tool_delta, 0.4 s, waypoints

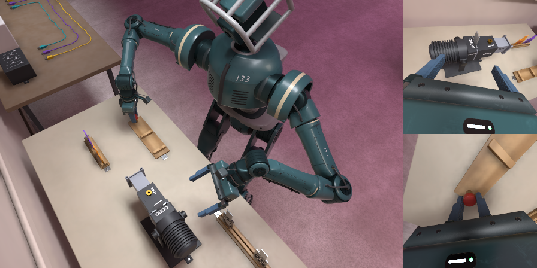R -306 965 836, -1 100 -1, -5 -1 -100, 29. L -11 787 367, -79 58 -19, -23 0 97, 109. Base. Camera 1008, 0 79 61, 100 0 0

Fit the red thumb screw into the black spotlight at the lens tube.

R500500498500500500471 L500500500 B500500500
